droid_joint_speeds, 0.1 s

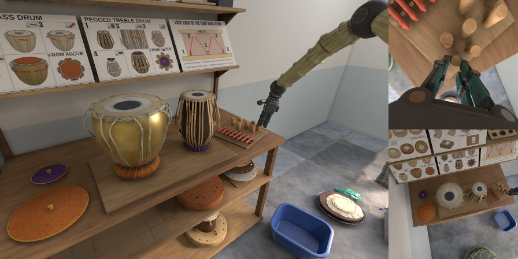R joints 116 35 -6 69 3 -39 -71, 830 -648 65, 17 12 -98, 57 -82 0, 25. Torso joints 674. Base. Camera 347 424 581, 63 -62 -46, -70 -72 1

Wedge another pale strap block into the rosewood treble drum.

[0.13, -0.01, -0.06, 0.07, -0.02, -0.03, 0.03, 0.87, 0.002, 0.000, 0.000, 0.00]
